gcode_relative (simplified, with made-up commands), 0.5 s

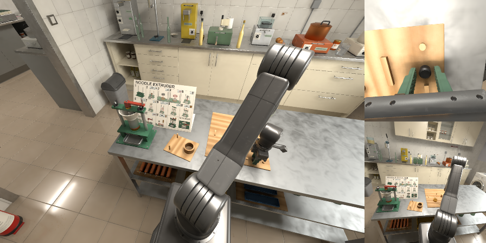R 431 -278 23, 0 0 -100, -100 3 0, 35. Base. Head 13 45. Camera -88 17 762, 69 16 -71, 23 -97 0

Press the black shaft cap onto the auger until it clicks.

G91 G1 X0.6 Y0.1 Z-0.2 A0.1 B0.1 C0.0 S2.1
